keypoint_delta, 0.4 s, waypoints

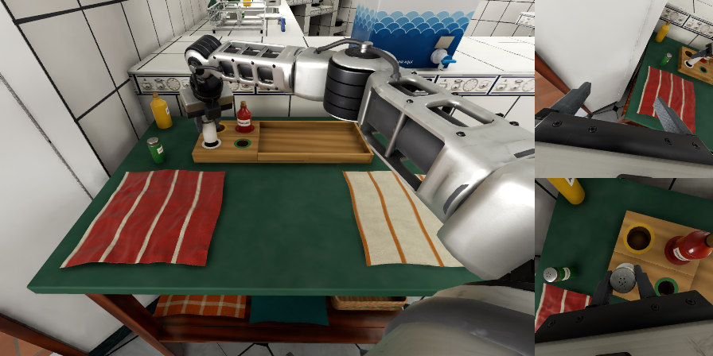R -161 313 560, -21 91 37, 87 0 50, 36. L -454 171 155, -13 64 76, 99 0 17, 110. Base. Head -30 42. Camera 1159, 0 67 74, 100 0 0

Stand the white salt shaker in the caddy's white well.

R500505499505500502495500496 L500500500 B500500500
